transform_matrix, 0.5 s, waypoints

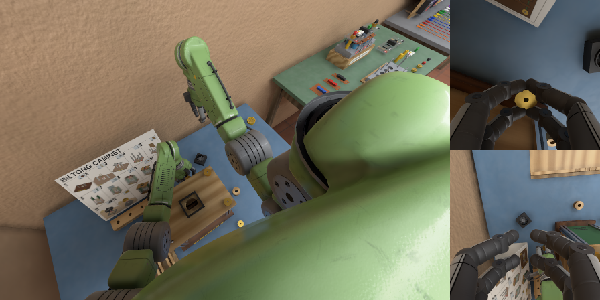R 518 -218 1117, -1 0 -100, -100 1 1, 13, tips 18 -15 145, 18 15 145, -18 14 145, -18 -15 145. L 427 -48 838, -14 -7 -99, 43 -90 0, 0, tips 20 7 145, 18 -6 145, -18 -4 144, -18 8 145. Base. Camera 88 -37 1672, 39 -26 -88, -56 -83 0
right matrix: -0.014 -1.000 -0.007 0.518 -1.000 0.014 0.001 -0.218 -0.001 0.007 -1.000 1.117; gripper: 0.013; thumb: 0.018 -0.015 0.145; index: 0.018 0.015 0.145; middle: -0.018 0.014 0.145; ring: -0.018 -0.015 0.145
left matrix: 0.893 0.427 -0.140 0.427 0.422 -0.904 -0.066 -0.048 -0.155 0.000 -0.988 0.838; gripper: 0.000; thumb: 0.020 0.007 0.145; index: 0.018 -0.006 0.145; middle: -0.018 -0.004 0.144; ring: -0.018 0.008 0.145
base: 0.000 0.000 0.000

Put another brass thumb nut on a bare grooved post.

right matrix: -0.001 -1.000 -0.006 0.518 -1.000 0.001 0.001 -0.218 -0.001 0.006 -1.000 1.118; gripper: 0.020; thumb: 0.018 -0.018 0.147; index: 0.018 0.018 0.147; middle: -0.018 0.018 0.147; ring: -0.018 -0.018 0.147
left matrix: 0.392 0.919 -0.046 0.444 0.910 -0.395 -0.125 -0.017 -0.133 0.007 -0.991 0.873; thumb: 0.019 0.005 0.144; index: 0.018 -0.005 0.144; middle: -0.018 -0.002 0.144; ring: -0.018 0.006 0.144
